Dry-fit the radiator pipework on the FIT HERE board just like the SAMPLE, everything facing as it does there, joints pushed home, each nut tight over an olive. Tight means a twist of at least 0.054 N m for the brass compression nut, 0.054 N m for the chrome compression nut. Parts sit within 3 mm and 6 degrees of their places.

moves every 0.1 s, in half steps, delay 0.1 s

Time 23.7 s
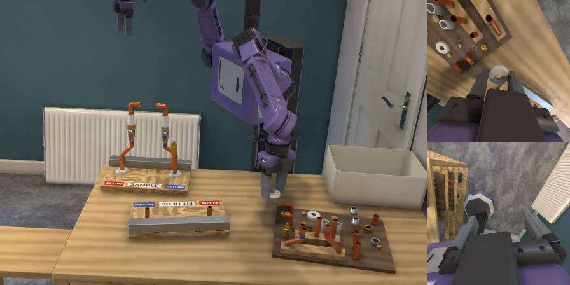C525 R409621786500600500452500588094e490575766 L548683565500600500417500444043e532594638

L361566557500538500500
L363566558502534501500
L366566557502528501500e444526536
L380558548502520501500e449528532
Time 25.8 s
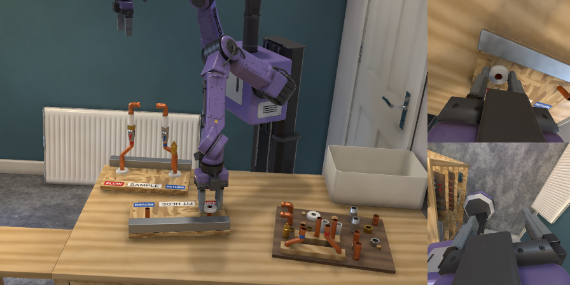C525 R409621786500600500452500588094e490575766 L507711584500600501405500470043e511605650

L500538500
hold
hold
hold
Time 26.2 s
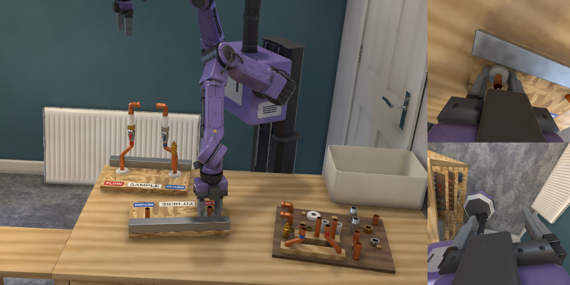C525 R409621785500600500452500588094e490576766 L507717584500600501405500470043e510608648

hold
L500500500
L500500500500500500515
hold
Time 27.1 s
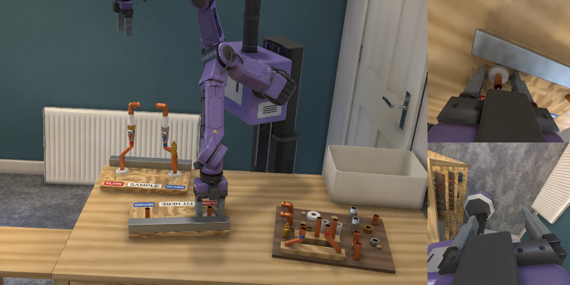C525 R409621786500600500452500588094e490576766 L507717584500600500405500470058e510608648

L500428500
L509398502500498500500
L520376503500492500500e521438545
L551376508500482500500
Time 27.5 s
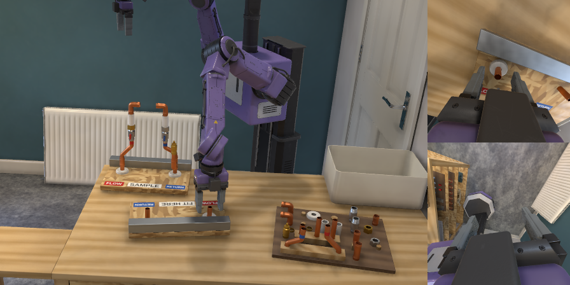C525 R409621785500600500452500588094e490576766 L507708584500600500405500470058e512603651

L591394515501472498500
L629426521501464498500
L654460524501460498500e542456511
L664490524500456500500e536470495
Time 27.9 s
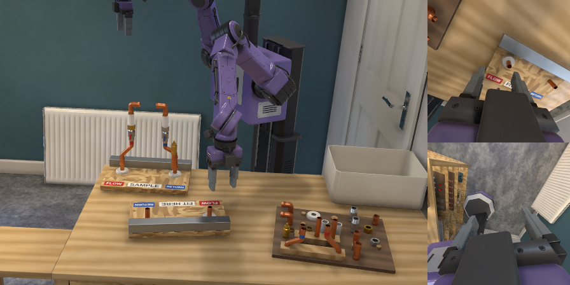C525 R409621786500600500452500588094e490575766 L519690586500600500409500458058e517592658

L668512525501454498500e534482478
L665528525501452498500e539490461
L664538527501452498500e542498447
L663550526501454498500e548504436
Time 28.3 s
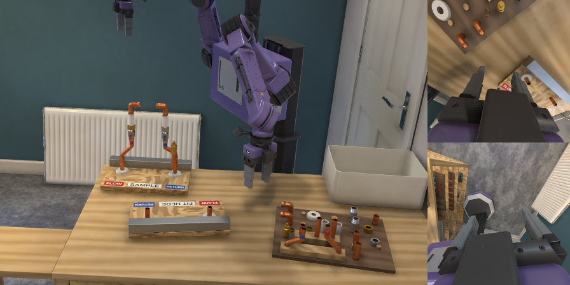C525 R409621786500600500452500588094e490575766 L549690591499600500425500434058e525587654

L660558526501456498500e556510424
L657566524500458497500e566518414
L651574525500462497500e575526411
L631574522498472499500e575530419
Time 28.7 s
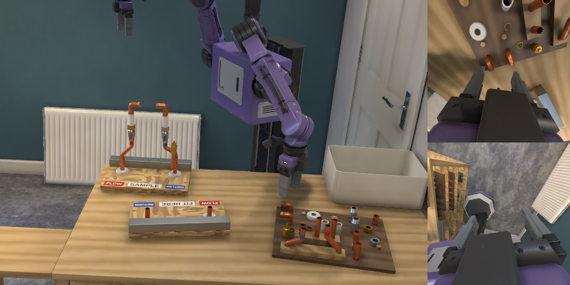C525 R409621786500600500452500588094e490575766 L574699595499600500443500418058e536589641

L600566517498482499500e564530433
L564546510e545522456
Le522514477
L512510504
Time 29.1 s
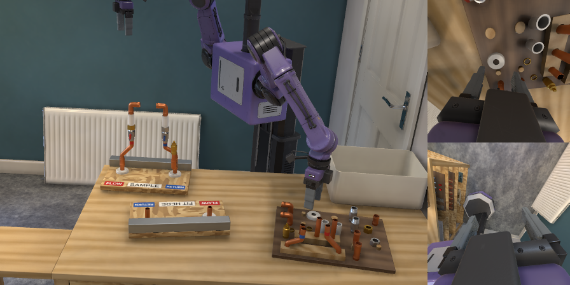C525 R409620785500600500452500588094e490575766 L589709597499600500452499412058e544593633

hold
L502500501501500498500
hold
hold
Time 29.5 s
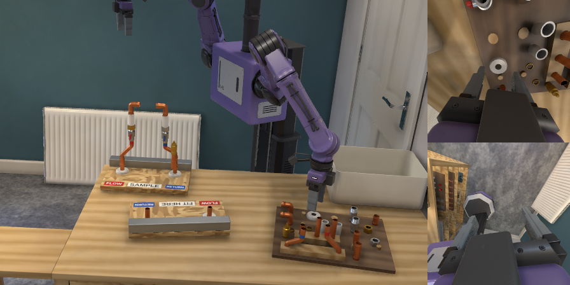C525 R409621786500600500452500588094e490575766 L591710598500600500452500412058e545594632

hold
L500512500
L500526500
L502544501
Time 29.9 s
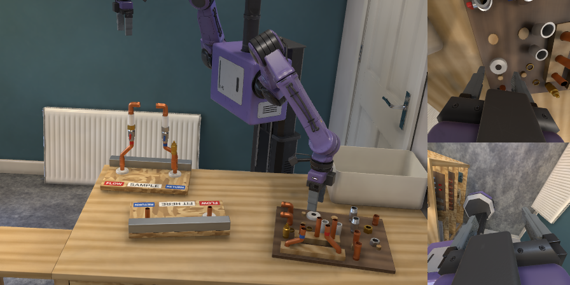C525 R409621786500600500452500588094e490575766 L591710598500600500452500412058e545594631

L502552501
L500546500
L500534500
L500518500
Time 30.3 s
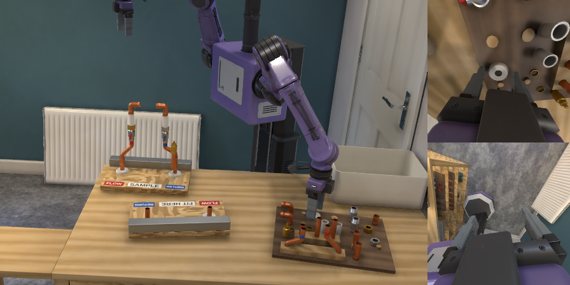C525 R409621785500600500452500588094e490575766 L591718598500600501452500412058e549598627

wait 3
L500500500500500500460
L500500500500500500460
L500500500500500500460
hold
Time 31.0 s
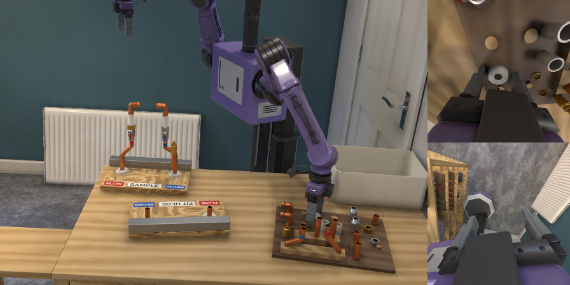C525 R409621786500600500452500588094e490575766 L591720597500600500452500412058e549598627

hold
hold
L499500502500500500460
L499498502500500500490
L499496502500500500490
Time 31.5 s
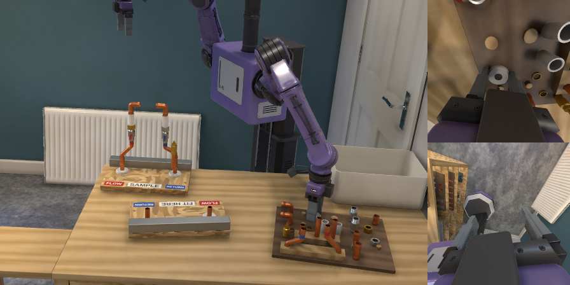C525 R409621786500600500452500588094e490575766 L591720598500600500452500412044e549598627

L500488500500500500490
L500474500
L496446499500502500500
L487420498500504500500
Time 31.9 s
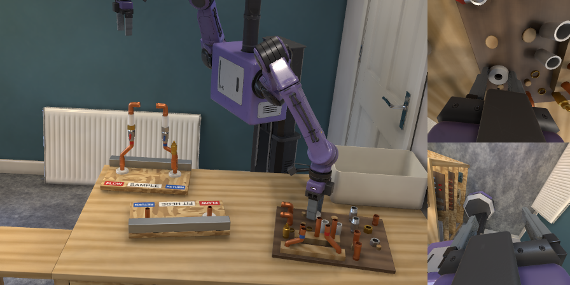C525 R409621785500600500452500588094e490575766 L591716597500600500452500412044e548596629

L462402494500508500500
L430398488500512500500
L394408482500518500500e419468582
L371424476500522500500e418480581
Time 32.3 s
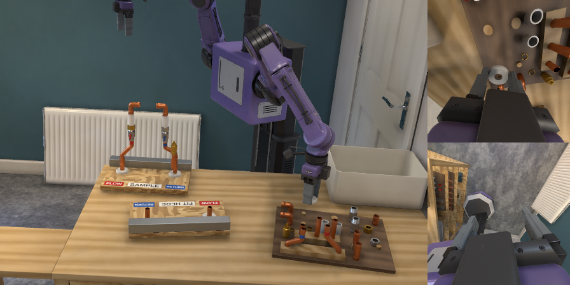C525 R409621786500600500452500588094e490575766 L582700596500600499447500415044e538589640

L353442473502526501500e424492576
L344456472502528501500e436498567
L340468471502530501500e444504556
L340478471502530501500e451510546
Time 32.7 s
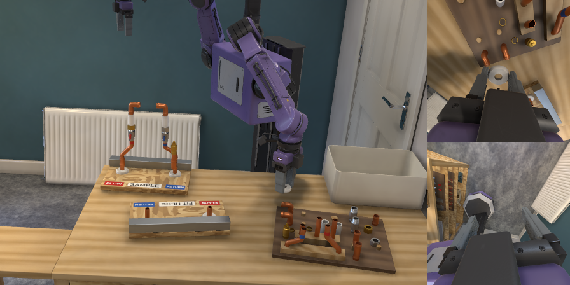C525 R409621786500600500452500588094e490575766 L558692591501600500435500424044e526588652

L337486471502532501500e457516535
L337492471500532503500e459522525
L335496470499532502500
L335500470499532502500
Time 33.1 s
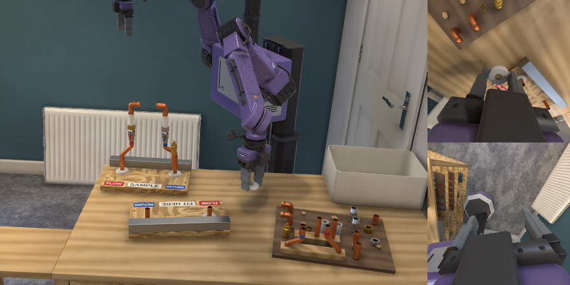C525 R409621786500600500452500588094e490576766 L535690587501600500424501435044e520590656

L335506470499532502500
L337510471500532503500e467544488
L337516471500530503500e465552479
L337520471500530503500e466560472
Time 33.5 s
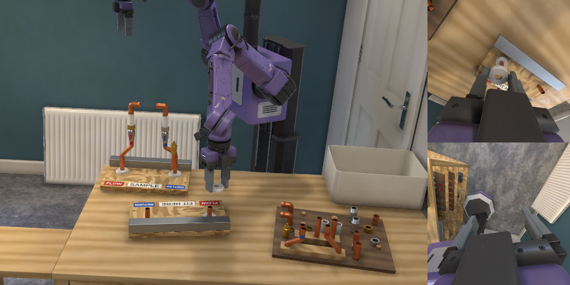C525 R409621786500600500452500588094e490576766 L505691581501600500413501451044e513598656

L335524470499528502500e467568463
L338530470499526502500e472580454
L341538472499522502500e475592449
L350544474500518503500e484606441
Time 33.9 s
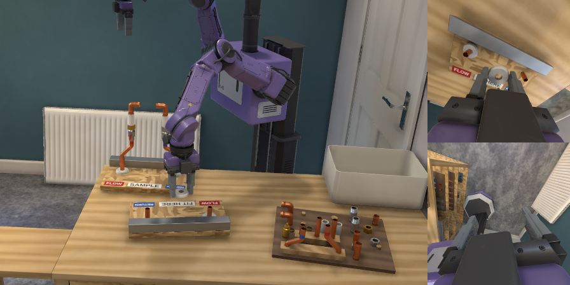C525 R409621786500600500452500588094e490575766 L482694577501600500407501464044e509607651

L379544478
L413538483
L451526489
hold
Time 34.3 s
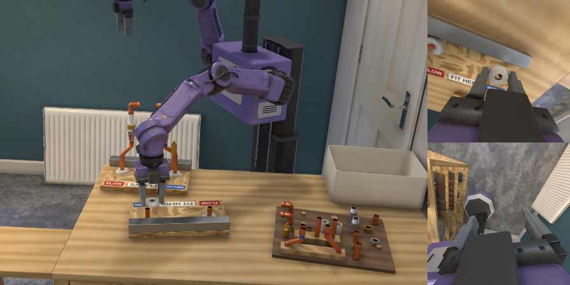C525 R409621785500600500452500588094e490575766 L463701573501600501405501470044e507623642

hold
hold
hold
hold
L496506519
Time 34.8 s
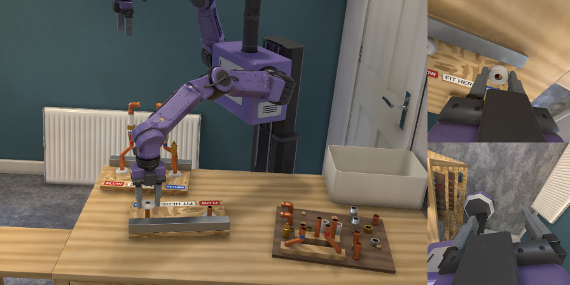C525 R409621786500600500452500588094e490575766 L462702573500600500405500469044e507626641

L491514536
L488520536
L493524522
L497528508
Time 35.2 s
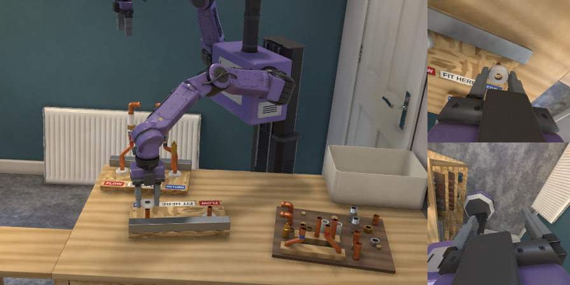C525 R409621786500600500452500588094e490575766 L460704578500600500405500469044e505625644

L500532500503500500500
L501538498
L501546498
L500554500
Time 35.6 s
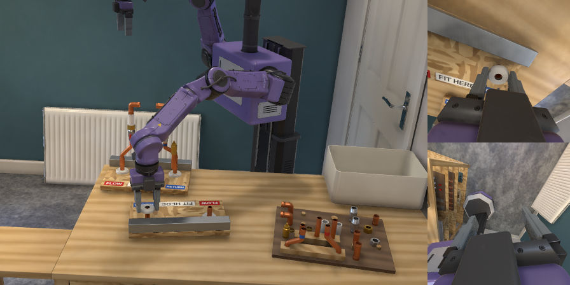C525 R409621785500600500452500588094e490575766 L460710578500600501405501469044e505628643

L500552500
L500538500
L500520500499500502500
hold
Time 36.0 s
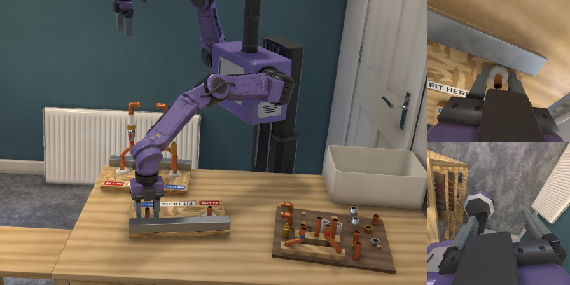C525 R409621786500600500452500588094e490575766 L460717578500600501405501469044e505632642

hold
hold
hold
L500502500500500500511
hold
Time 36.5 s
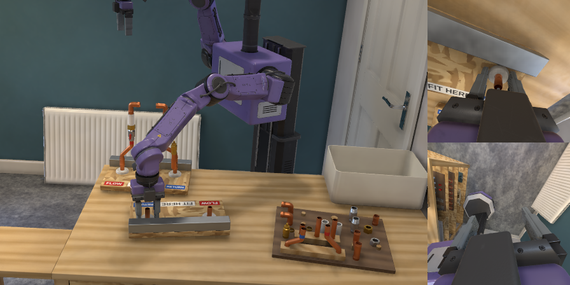C525 R409621786500600500452500588094e490575766 L460717578500600501405500469044e505632642

hold
hold
L500494500
L500482500
L500458500
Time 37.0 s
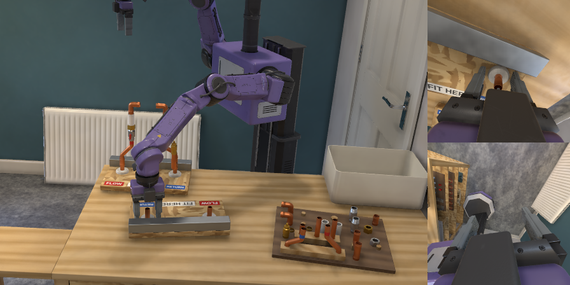C525 R409621786500600500452500588094e490575766 L460718578500600501405500469055e504632642

L500428500
L506398502500498500500e501440518
L516372502500496500500e507424525
L544366505500492500500
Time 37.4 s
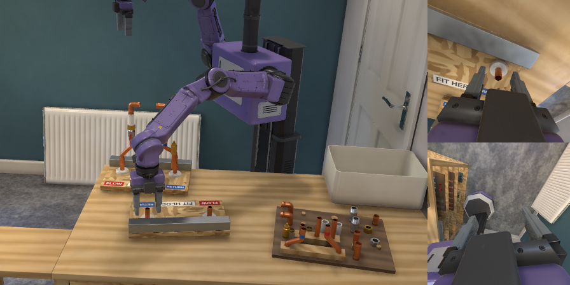C525 R409621785500600500452500588094e490575766 L460708578499600501405500469055e505626644

L578372505501488498500
L614392507501486498500
L640414509501484498500
L656436511501482498500e537408547
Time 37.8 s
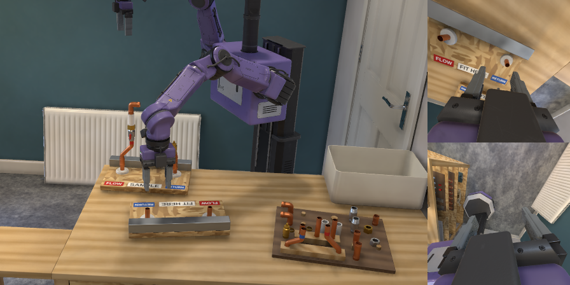C525 R409621786500600500452500588094e490576766 L470687578499600500407499464055e508610650

L663454511501480498500e536424542
L668468512501478498500e537438535
L670478512501478498500e539446524
L672488510501478498500e539454514
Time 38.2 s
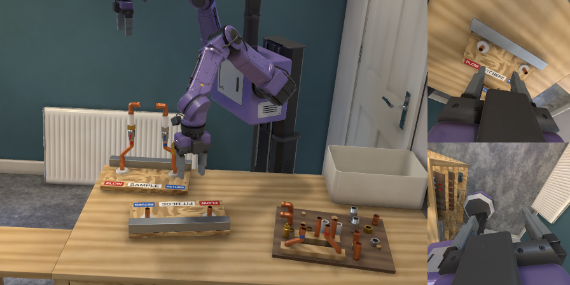C525 R409621786500600500452500588094e490575766 L496678580499600500411499454055e514596657

L672494510500478497500e538462506
L670502512500476497500e540468497
L670506512500476497500e540474490
L672510513501476498500e541478478
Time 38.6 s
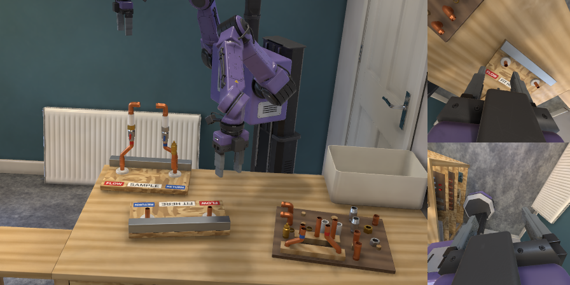C525 R409621786500600500452500588094e490575766 L523676582499600500417499444055e521588659

L672514513501476498500e543484469
L672520513501474498500
L670524512500476497500
L670526512500476497500
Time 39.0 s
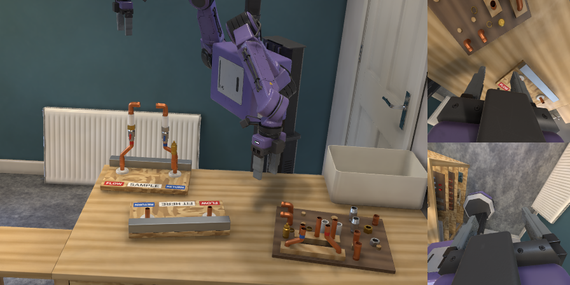C525 R409621786500600500452500588094e490575766 L554679584499600500427499431055e531584653

L669528510500476497500e561504441
L670532512500476497500e568510436
L668536512500478497500e573516432
L668542512500480497500e584520430
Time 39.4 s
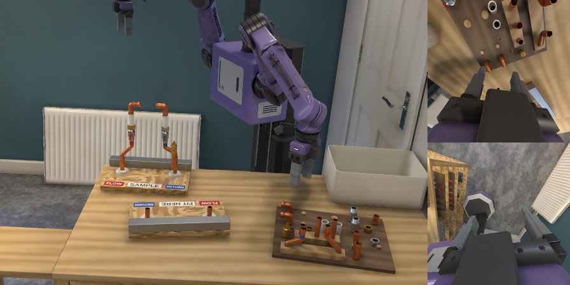C525 R409621786500600500452500588094e490575766 L581683586499600500437499422055e542585643

L668546512500480497500e593526432
L668550512500482497500e599534434
L665554513500482497500e604544437
L660560512500484497500
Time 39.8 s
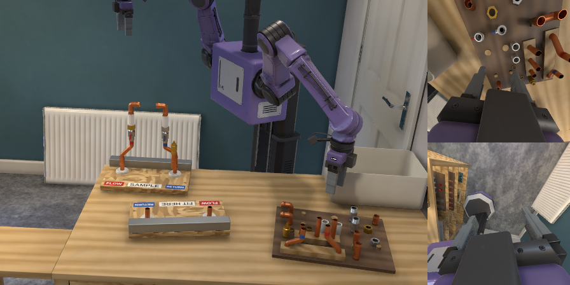C525 R409621786500600500452500588094e490575766 L608691588499600500446499416055e558590633

L654568510500486497500e603566442
L636568508e585574446
L606560508e565566456
L568542506
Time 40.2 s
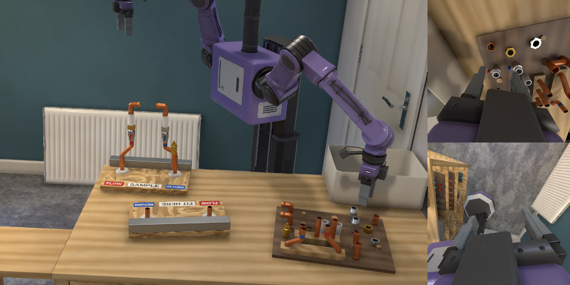C525 R409621786500600500452500588094e490575766 L629700590499600500452500412055e570597626

L535522503
hold
hold
L503500500
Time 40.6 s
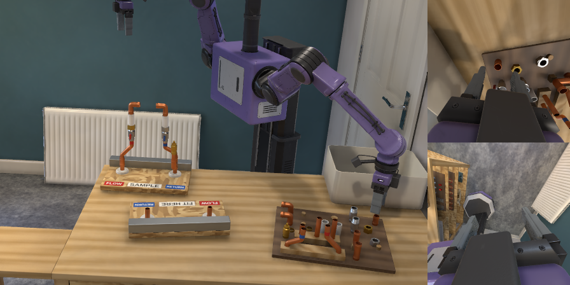C525 R409621786500600500452500588094e490575766 L638705590500600500452500412055e576603622

hold
L503502500500500500478
L502512501
L503524502
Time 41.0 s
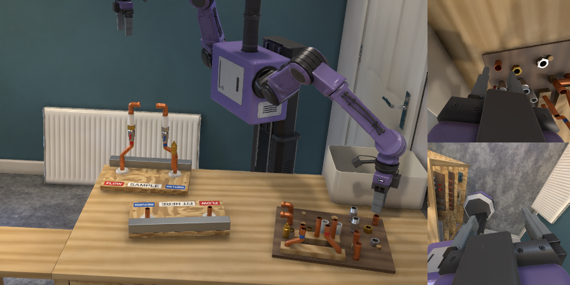C525 R409621786500600500452500588094e490575766 L638706590500600500452500412033e576604622

L502540501
L502550501
L500546500
L500536500
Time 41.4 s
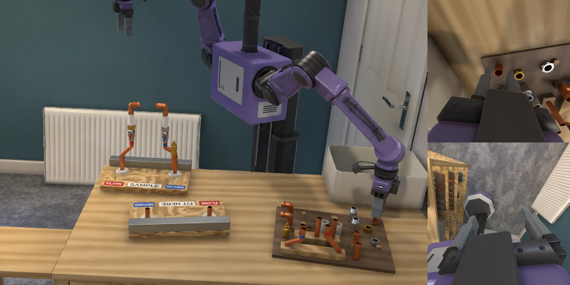C525 R409621786500600500452500588094e490575766 L638713591500600500452500412033e579607621

hold
hold
hold
hold
L500500500500500500467
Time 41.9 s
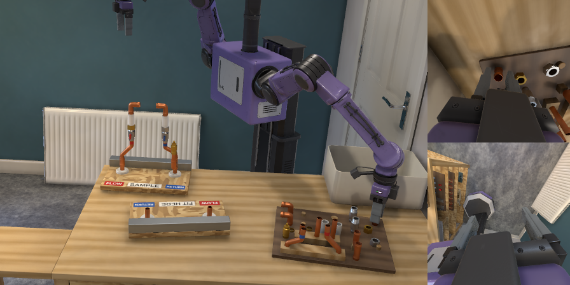C525 R409621786500600500452500588094e490575766 L638715591500600500452500412033e579608620

hold
L500500500
hold
L500498500
L497480500
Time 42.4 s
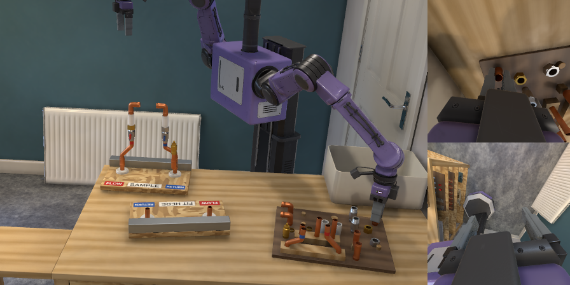C525 R409621786500600500452500588094e490575766 L638715590500600500452500412018e579608620

L492458497
L468424489
L441400482
L406396475
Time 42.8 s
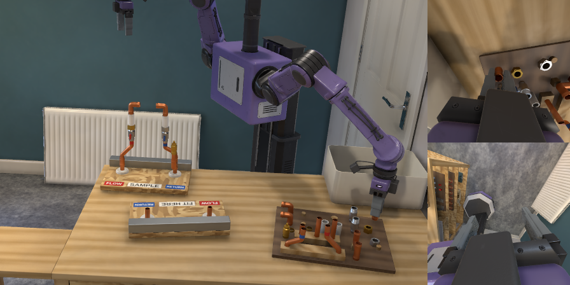C525 R409620785500600500452500588094e490575766 L636708589500600500452500412018e577605622

L379408472502502501500
L359430473e394454539
L349446473502504501500
L342462478
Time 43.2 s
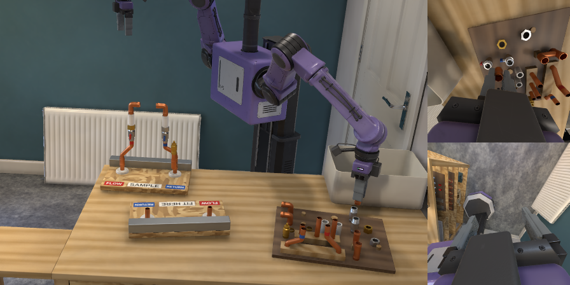C525 R409621786500600500452500588094e490575766 L614692584501600500451500413018e557593629

L339472483502504501500
L337480489
L336486490e408490551
L335492495502502501500e412496552
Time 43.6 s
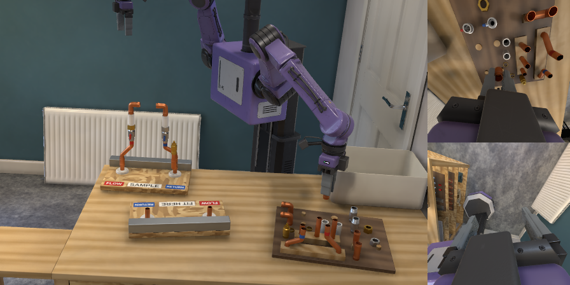C525 R409621786500600500452500588094e490575766 L591688582501600500450500413018e545590635

L335498497502504501500e416502553
L334504502e422504555
L335508505e428508554
L335512507499502502500e432512552
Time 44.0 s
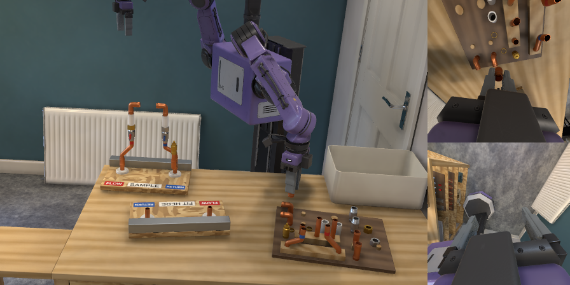C525 R409621786500600500452500588094e490575766 L564688581501600500449501414018e531590644

L334516509e439516549
L336520510499504502500e442522544
L336526510e445528537
L338532510e449534529
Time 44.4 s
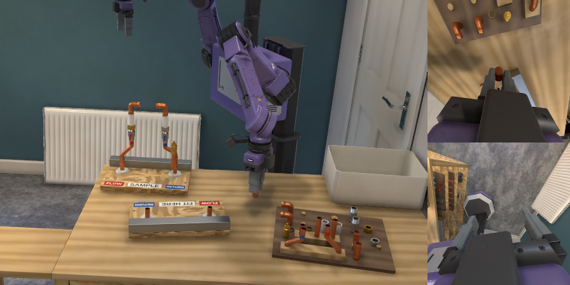C525 R409621786500600500452500588094e490575766 L538690582501600500448500415018e520593652

L345536507e453538520
L375534504e464536511
L407526501e475528504
L446516500e487516500
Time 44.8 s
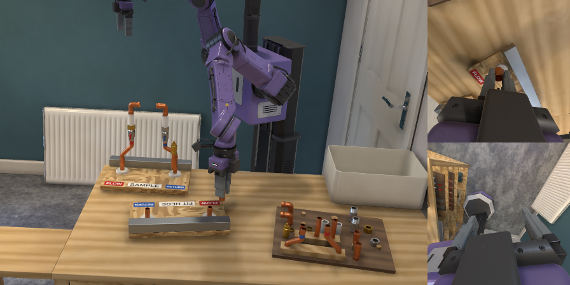C525 R409621786500600500452500588094e490576766 L513696583501600500447500415018e511600656

Le493508500
hold
hold
hold
L494508505
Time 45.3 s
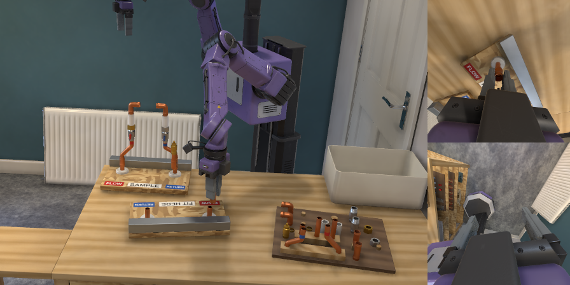C525 R409621786500600500452500588094e490575766 L509697583500600500447500415018e510601656

L486514509
L486522509
L491524506
L496526502
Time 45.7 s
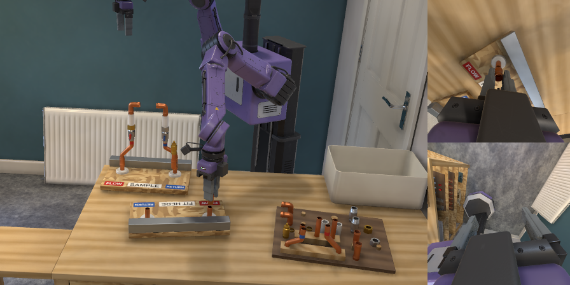C525 R409621786500600500452500588094e490575766 L507700584500600500447500415018e509602656

L499528502
L500530500
L502532501
L500524500
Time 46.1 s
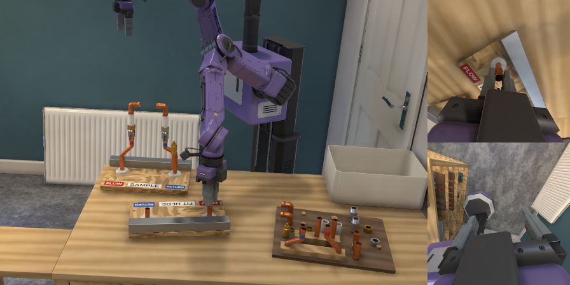C525 R409621786500600500452500588094e490575766 L507705584500600500447500415018e508604655

hold
hold
hold
hold
L500502500500500500515
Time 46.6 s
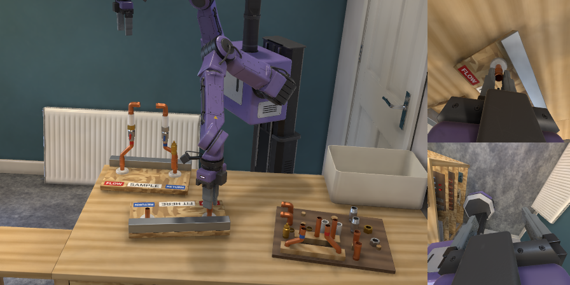C525 R409621786500600500452500588094e490575766 L507706584500600499447500415018e508605654

hold
hold
hold
L502498501
L502488501
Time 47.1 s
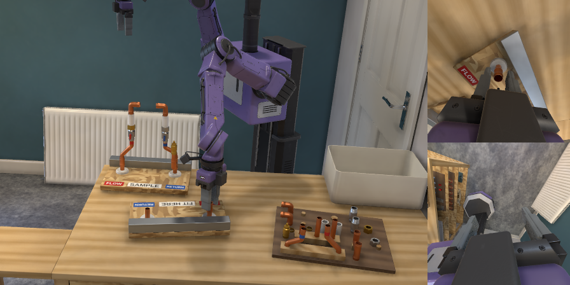C525 R409621786500600500452500588094e490575766 L507707584500600499447500415033e508605654

L500474500
L501446498500504500500e507478518
L508420496500512500500e515466521
L534400488500532500500e528454516
